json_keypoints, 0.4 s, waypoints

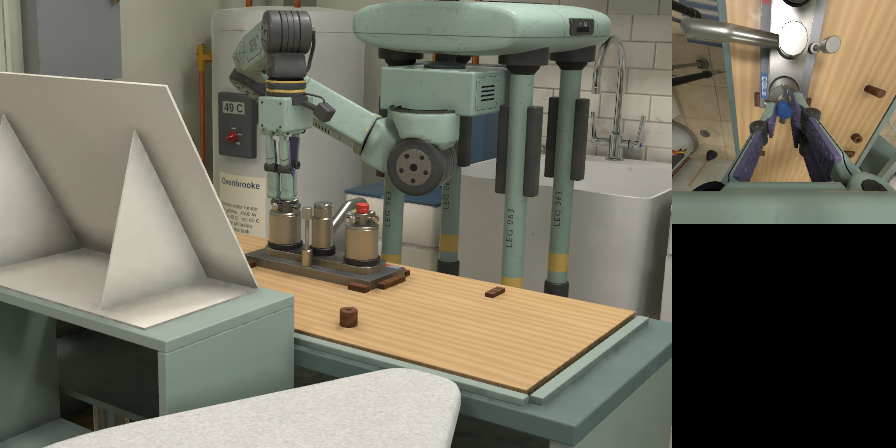R 576 -47 138, 0 0 -100, 99 10 0, 18. Camera 1732 893 412, -79 -57 -22, -59 81 2
{"arm": {"points": [576.0, -46.7, 258.0, 557.0, -48.8, 138.0, 594.7, -44.8, 138.0]}}

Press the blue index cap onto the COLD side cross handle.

{"arm": {"points": [575.8, -46.7, 258.0, 552.0, -49.3, 138.0, 599.8, -44.3, 138.0]}}
